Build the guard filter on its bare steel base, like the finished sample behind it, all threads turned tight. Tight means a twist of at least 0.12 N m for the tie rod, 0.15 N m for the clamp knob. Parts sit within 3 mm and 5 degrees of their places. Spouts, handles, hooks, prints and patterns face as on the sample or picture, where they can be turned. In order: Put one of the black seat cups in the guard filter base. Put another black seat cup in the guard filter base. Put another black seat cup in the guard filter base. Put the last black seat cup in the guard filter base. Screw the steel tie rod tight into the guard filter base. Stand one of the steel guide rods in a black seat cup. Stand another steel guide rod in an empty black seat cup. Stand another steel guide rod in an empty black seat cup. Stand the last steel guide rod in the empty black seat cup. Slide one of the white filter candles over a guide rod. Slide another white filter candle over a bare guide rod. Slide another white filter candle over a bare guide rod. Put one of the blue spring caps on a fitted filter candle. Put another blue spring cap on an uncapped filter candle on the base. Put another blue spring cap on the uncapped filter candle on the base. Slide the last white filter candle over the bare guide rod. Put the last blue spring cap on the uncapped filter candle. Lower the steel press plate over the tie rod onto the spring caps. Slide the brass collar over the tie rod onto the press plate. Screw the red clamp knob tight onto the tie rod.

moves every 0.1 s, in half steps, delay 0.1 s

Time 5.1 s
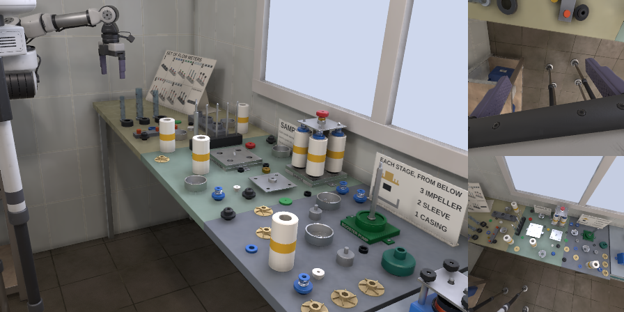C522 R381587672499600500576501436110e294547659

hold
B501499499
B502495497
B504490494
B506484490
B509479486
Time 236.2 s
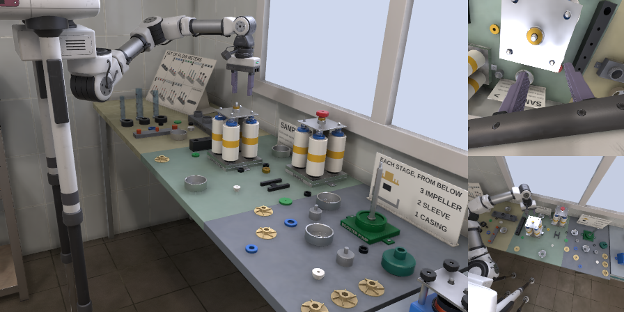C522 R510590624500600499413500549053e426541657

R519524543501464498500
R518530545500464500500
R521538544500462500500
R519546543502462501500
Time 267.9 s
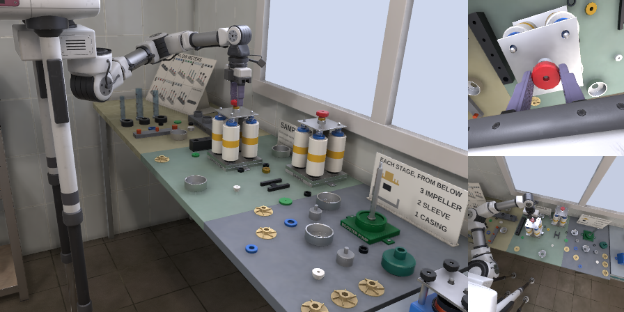C522 R504596611500600500530500405038e431555660

hold
R498498499
hold
R498498499500502500512
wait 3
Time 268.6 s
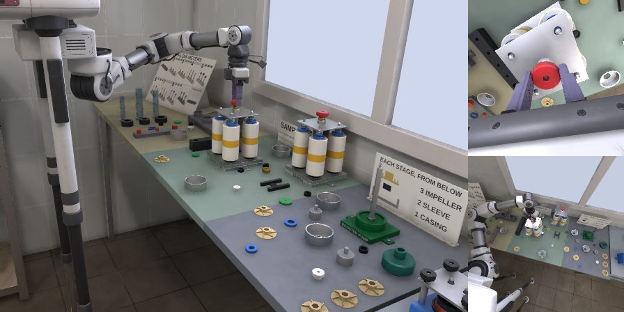C522 R504596611500600500525500403038e431555661

hold
R500500500
hold
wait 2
R500480500
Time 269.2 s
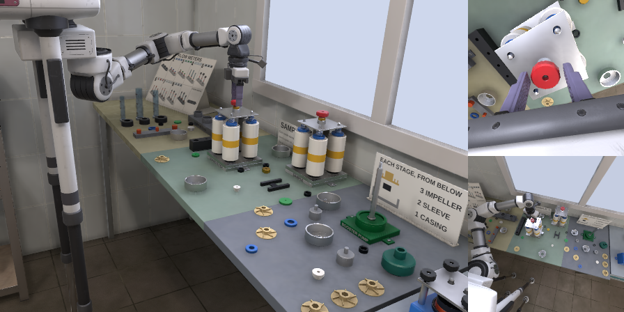C522 R504596611500600500524500403050e431555660

R498460499500498500540
R488442493500494500540
R476436486500488500540
R457432478500478500540
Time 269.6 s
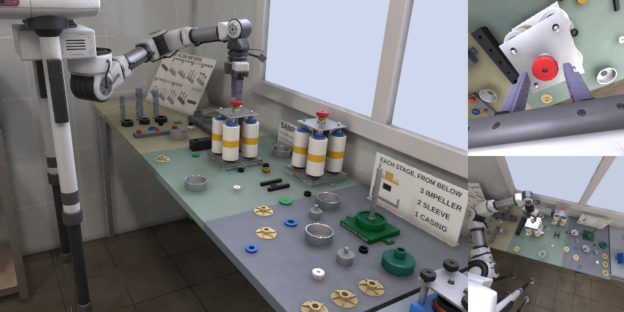C522 R503588610500600500527500404060e430550659

R445432471500470500540
R437442465500466500529e463450497
R434454463499466502500e460454498
R434470463499466502500
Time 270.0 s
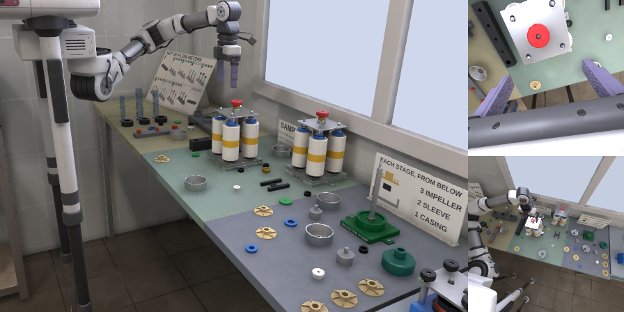C522 R492575605500600501546500411110e423540659

R436484464499466502500
R444498469500470500500
R453510474497476501500
R467518481497482501500
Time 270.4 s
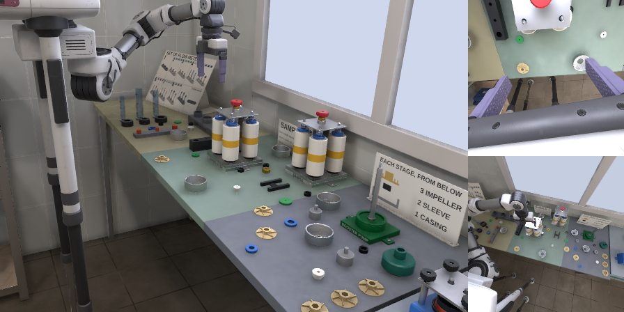C522 R480572598501600501564500423110e416535659

R479522488499488502500
R490514494
hold
hold
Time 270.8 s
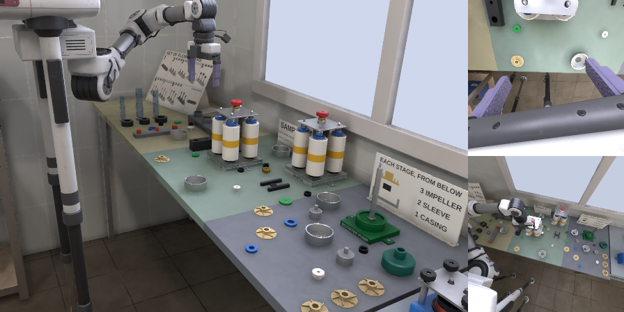C522 R476576596500600500570500428110e415535660

hold
hold
hold
hold
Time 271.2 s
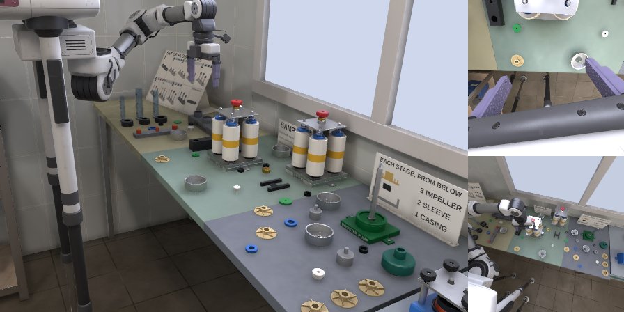C522 R476576596500600500569500428110e415536660

hold
hold
hold
hold
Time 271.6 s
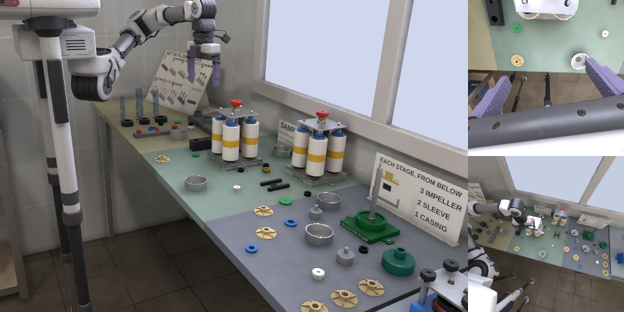C522 R476576596500600500569500428110e415536660

done
